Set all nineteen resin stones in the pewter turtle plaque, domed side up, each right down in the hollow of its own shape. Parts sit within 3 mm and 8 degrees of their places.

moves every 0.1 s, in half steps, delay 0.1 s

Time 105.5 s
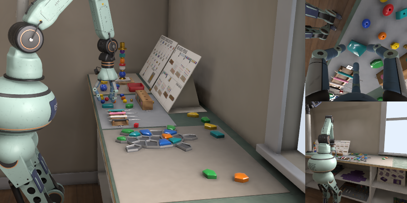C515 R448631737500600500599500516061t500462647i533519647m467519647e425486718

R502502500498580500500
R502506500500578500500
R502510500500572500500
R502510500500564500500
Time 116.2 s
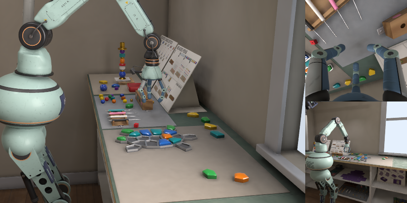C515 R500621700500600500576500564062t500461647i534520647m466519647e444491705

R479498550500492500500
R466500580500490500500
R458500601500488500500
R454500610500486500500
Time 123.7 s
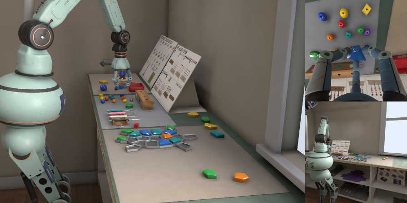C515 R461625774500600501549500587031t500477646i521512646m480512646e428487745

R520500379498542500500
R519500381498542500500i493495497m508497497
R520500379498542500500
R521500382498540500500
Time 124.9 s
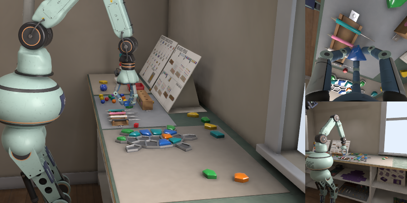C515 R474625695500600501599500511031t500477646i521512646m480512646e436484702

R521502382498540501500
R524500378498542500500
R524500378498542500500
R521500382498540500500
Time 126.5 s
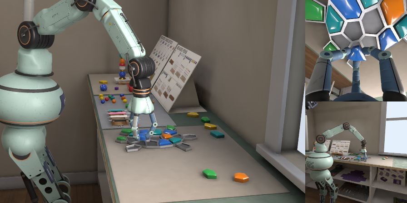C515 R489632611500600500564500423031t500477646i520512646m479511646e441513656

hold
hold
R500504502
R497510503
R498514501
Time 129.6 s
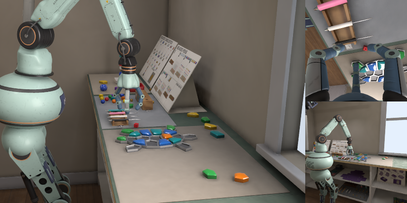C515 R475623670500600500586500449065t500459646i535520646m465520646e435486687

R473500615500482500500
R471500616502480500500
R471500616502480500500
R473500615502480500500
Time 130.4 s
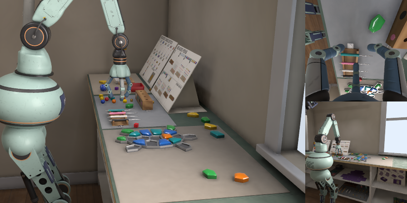C515 R463623721500600499597499476065t500459646i535520646m465520646e431480715

R475500617502480500500
R475500617502480500500
R475500617502482500500
R475500617502482500500
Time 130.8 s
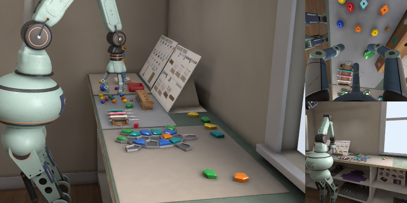C515 R457623747500600499600499490065t500459646i535520646m465520646e427480729

R477500616502480500500
R475500617501480502500
R475500617501480502500
R474502619502480500500
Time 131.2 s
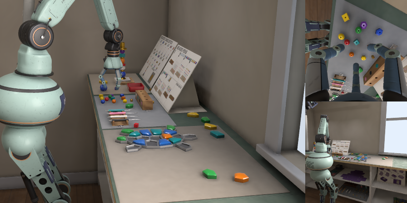C515 R451623772500600499600500505065t500459646i535520646m465520646e423482742

R477502618502482500500
R475500617502480500500
R475500615502480500500
R475500617502480500500
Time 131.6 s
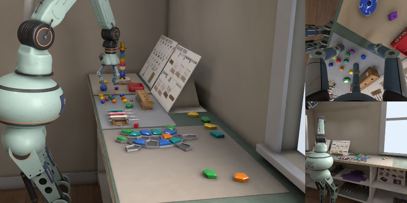C515 R446623798500600500598500520065t500459646i535520646m465520646e419487756

R475500617502482500500
R475500617502482500500
R475500617500480500500
R475500615500480500500
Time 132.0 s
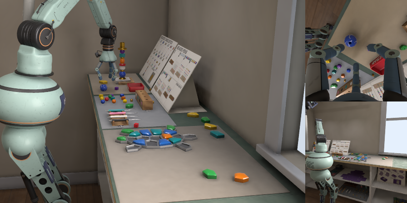C515 R440623823500600499594501533065t500459646i535520646m465520646e414495768

R473500617502480499500
R472502619502480499500
R475508617502482500500
R476516614502482500500
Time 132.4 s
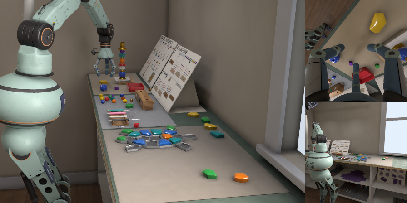C515 R434623849500600499588500547065t500459646i535520646m465520646e410508781

R481528594502484500500
R484536570502488500500
R492530539
R498518516502498499500
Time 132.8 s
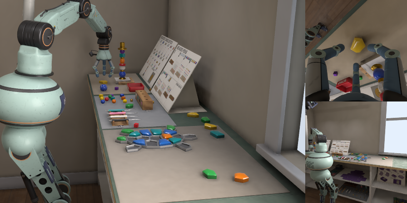C515 R430629867500600499583501556065t500459646i535520646m465520646e406528792

hold
R500504500
hold
hold
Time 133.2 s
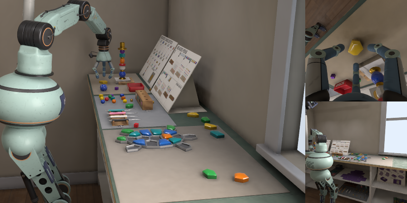C515 R430631868500600500583500556065t500459646i535520646m465520646e405531793

hold
R500512498t500504500i496498500m504498500
R502528499
R502534499t500504500
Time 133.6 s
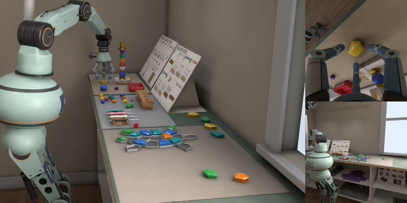C515 R430633868500600500583500556062t500461646i534519646m467519646e405532793

R500530500m502499500
R500522500t500505499i494497499m507496499
R500512500t500501500i498499500m502499500
R500504500t500504500i494497499m506497499
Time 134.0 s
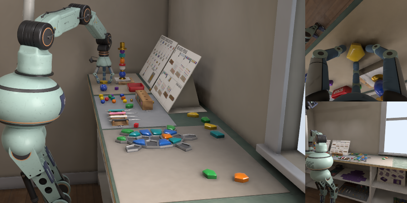C515 R430638868500600500583500556052t500465646i529517646m471517646e406536794

Rt500499501i502501501m497502501
Rt500504501i497498501m503498501
Rt500504501m503498501
Rt500505500i497498500
Rt500506500i496498500m504497500
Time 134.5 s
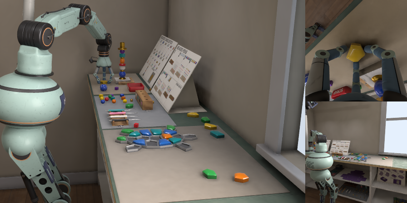C515 R430639868500600500583500556047t500468647i527515647m473515647e406536794

Rt500503499i497498499m504498499
Rt500506498i493496498m508495497
Rt500507497i491495496m509495496
R500494500i492495497
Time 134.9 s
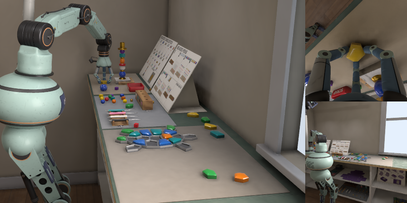C515 R430639868500600500583500556040t500472647i525514646m476514647e406536794

R500486500t500506498i492495497
R500476500
R500470500
R500472500
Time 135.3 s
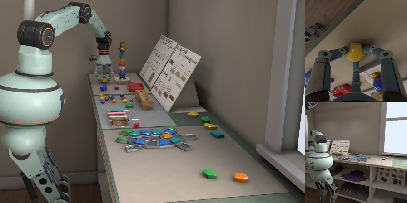C515 R430635868500600500583500556039t500473646i524514646m477514646e406534793

R500480500
R500488502
hold
R500500500
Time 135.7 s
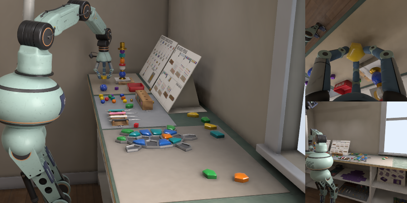C515 R430631868500600500583500556039t500473646i524514646m477514646e406531793

hold
R500498498
R502486490500504500500
R507472479500510500500
R516460451500520500500
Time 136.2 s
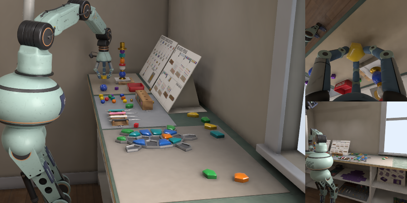C515 R430630867500600500583500555039t500473646i524514646m477514646e406530792

R524460421500532500500
R529474400500542500500
R532490388500548502500
R535498385498550501500
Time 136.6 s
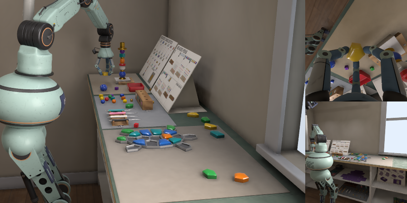C515 R435623852500600501593499536039t500473646i524514646m477514646e409512784

R533500385498548500500
R533502386498548500500
R533500386498548500500
R535500385498548501500
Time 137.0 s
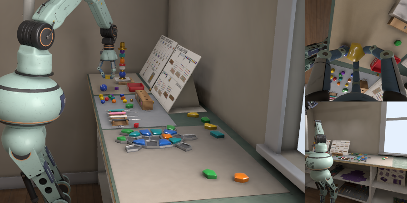C515 R442623827500600501600500499039t500473646i524514646m477514646e415499771

R535500385498550500500
R535500385498550500500
R533498386498548500500
R532500388498548500500
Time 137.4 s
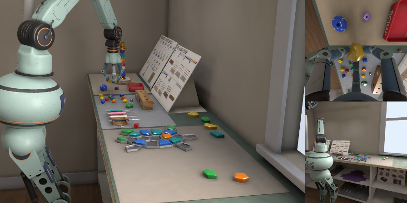C515 R450623802500600500593500463039t500473646i524514646m477514646e420490759

R534500387498548500500
R534500389500548500500
R534500387500548500500
R533500386498548500500
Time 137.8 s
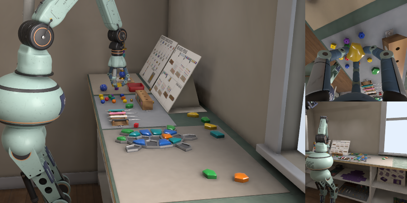C515 R457623777500600501573501432039t500473646i524514646m477514646e425485746

R534500387498548500500
R534500387498550500500
R535500385498550501500
R534500387498548501500
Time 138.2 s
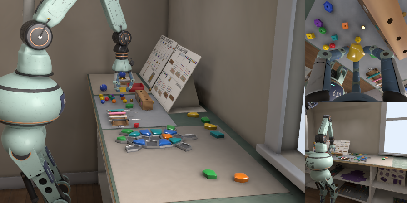C515 R464623752500600501543501410039t500473646i524514646m477514646e429483733

R534500387498548500500
R534500389498548500500
R536500389498548500500
R536500389498548500500
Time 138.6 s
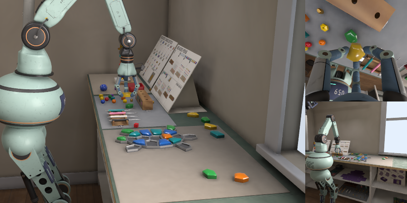C515 R472623727500600501508501400039t500473646i524514646m477514646e433483719

R534500387498548500500
R534500387498548500500
R536500387498548500500
R536502387498548500500
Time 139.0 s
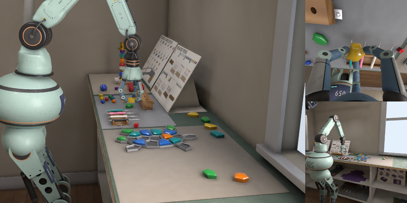C515 R479623703500600501472501404039t500473646i524514646m477514646e437484706

R534502387498548500500
R534500387498548500500
R536500387498548500500
R534500387498550501500
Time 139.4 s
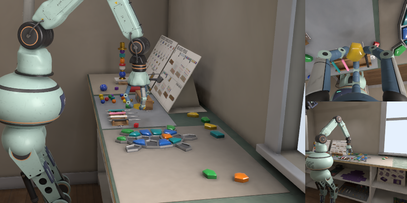C515 R487623678500600501439501421039t500473646i524514646m477514646e440489693

R534500387498548501500
R535500385498548500500
R536502389498548500500
R536508389498548500500
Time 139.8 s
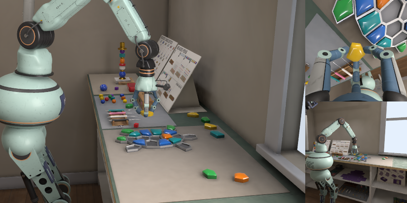C515 R494623653499600501414500448039t500473646i524514646m477514646e442496680

R533518393498546500500
R526534412498538500500
R520544435498528500500
R513536464499516498500
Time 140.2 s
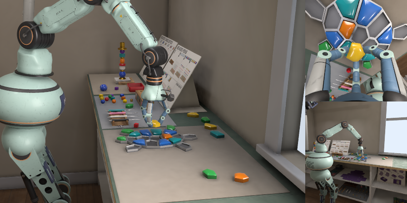C515 R501627630499600501402499480039t500473646i524514646m477514646e446509667

R505520487
R500508498
hold
hold
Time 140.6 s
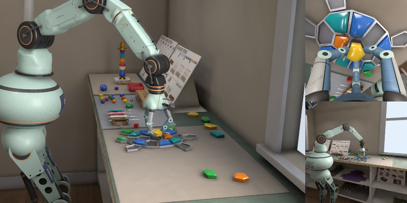C515 R503633625500600500401500487039t500473646i524514646m477514646e447515664

hold
hold
R500504500
R500506498
R500506498
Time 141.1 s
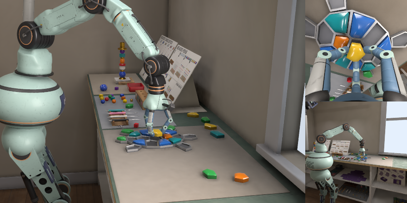C515 R503633625500600500401500487039t500473646i524514646m477514646e447515664

R500504500
R500504500i492495497m507496498
R500506500t500504499i494496498m505497499
Rt500501499i498499499m502499499
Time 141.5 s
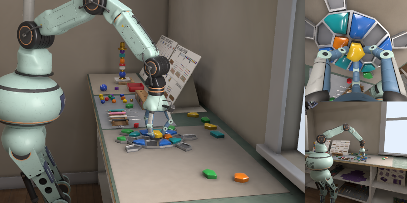C515 R503634625500600500401500487039t500473646i524514646m477514646e448516664

Rt500499500i501501500m499500500
Rt500497500i503502500m497502500
Rt500497500
hold
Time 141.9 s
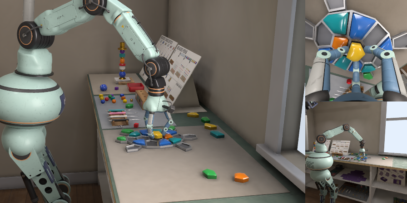C515 R503634625500600500401500487044t500471646i526515646m475515647e448517664

hold
hold
Rt500498500
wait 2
R501490504t500497501
R502476509
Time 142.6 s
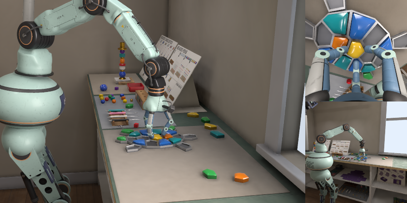C515 R503634625500600500401500487047t500469646i527516646m473516647e448516664

R503454528500498500500t500499501m499500500
R506438549500496500500t500494500i505503500m494503500
R509446572500494502500i506503500m493504500
R511466589500494502500
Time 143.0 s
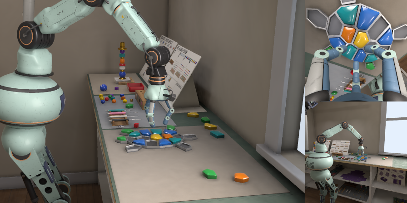C515 R504624633501600500401501485053t500465647i529517646m471517647e446509668

R512484585500494500500
R509496570502494500500
R507500547
R504500524500498500500
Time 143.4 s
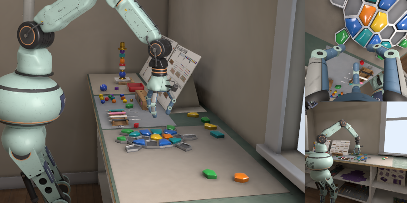C515 R506621650500600500402500480061t500461647i533519646m466519647e446502678

hold
R500500502
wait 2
B500499500
B500496500
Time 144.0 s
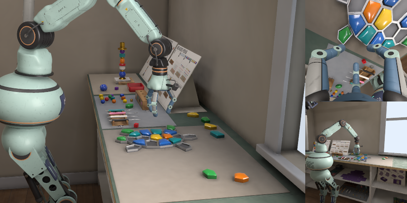C515 R506621652500600500402500480062t500461647i533519646m466520647e447501680

B500491500
B500486500
B501482500
B501478500
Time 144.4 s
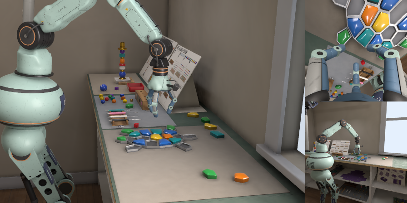C515 R507621648500600500402500480062t500461647i533519646m466520647e447501677

B501474500
B501471500
B501468501
B501466501
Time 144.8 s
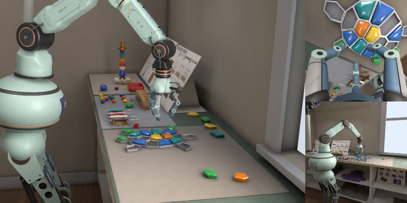C515 R510621638500600500402500480062t500461647i533519646m466520647e450501666

B502464500
B502463500
B501462500
B501463500
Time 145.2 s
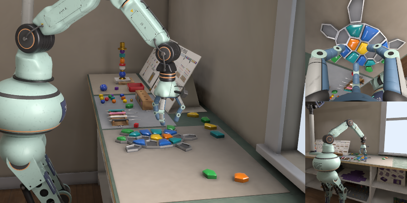C515 R513621623500600500402500480062t500461647i533519646m466520647e453501651

B501464500
B502465501
B502467501
B501469500
